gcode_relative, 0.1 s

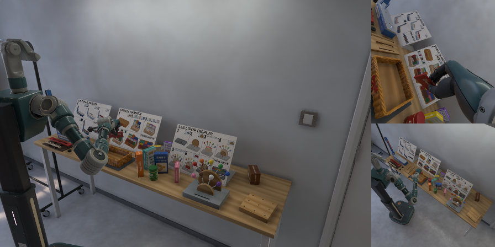R 418 -285 240, 46 -10 -88, 83 40 39, 1, tips 15 37 124, 24 53 126, 6 53 125, -10 43 56, -22 42 51. Base. Camera -943 -1016 884, 91 18 -36, 20 -98 1

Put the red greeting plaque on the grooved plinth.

G91 G1 X0.0 Y0.0 Z0.0 A0.0 B0.0 C0.0 S0.2
M100 (base) -6.6 -16.7 0.0
